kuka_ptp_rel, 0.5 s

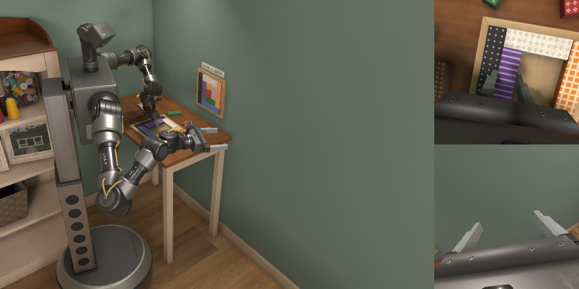R joints -20 60 49 143 -44 -37 -83, 469 -484 423, 100 -5 -7, -5 -100 -3, 110. L joints 84 41 -125 124 -75 -43 14, 413 364 37, 27 28 -92, 33 -92 -18, 38. Torso joints 844. Base. Camera -68 -1647 1224, 35 76 -54, 93 -37 7

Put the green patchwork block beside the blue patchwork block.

R: PTP_REL {A1 0.13, A2 -0.27, A3 -0.21, A4 -0.21, A5 0.15, A6 0.13, A7 -0.46}
L: PTP_REL {A1 0.59, A2 -1.60, A3 -1.60, A4 -0.71, A5 0.20, A6 0.74, A7 0.91}
L: GRIP(48.2)
